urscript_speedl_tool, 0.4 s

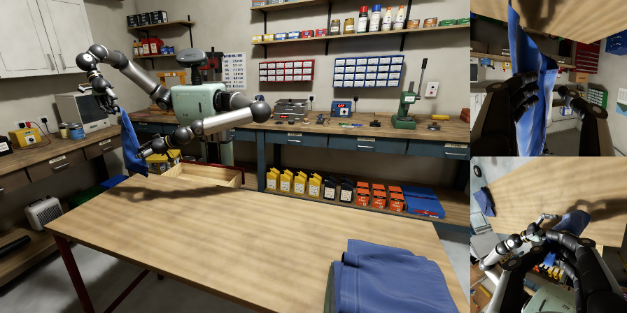R -548 182 1087, 44 87 -24, -76 50 42, 0, tips 0 -4 142, 23 5 144, 0 14 147, -23 6 145. L -464 393 1071, -93 36 9, -9 1 -100, 31, tips 0 25 145, 23 -26 146, 0 -24 146, -23 -24 146. Base. Camera 1463, -2 37 93, 100 5 0

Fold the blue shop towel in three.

speedl(in_tool([0.000, 0.001, 0.000, 0.00, 0.00, 0.00]), a=5) # right
rq_move(255) # right
set_thumb([0.000, 0.000, 0.000]) # right
set_index([0.000, 0.000, 0.000]) # right
set_middle([0.000, 0.000, 0.000]) # right
set_ring([0.000, 0.000, 0.000]) # right
speedl(in_tool([0.005, 0.002, 0.026, 0.00, 0.00, 0.00]), a=5) # left
rq_move(199) # left
set_thumb([0.000, 0.000, 0.002]) # left
set_index([0.000, -0.001, 0.002]) # left
set_middle([0.000, 0.002, 0.000]) # left
set_ring([0.000, 0.004, -0.001]) # left
set_base([0.000, 0.000, 0.000])
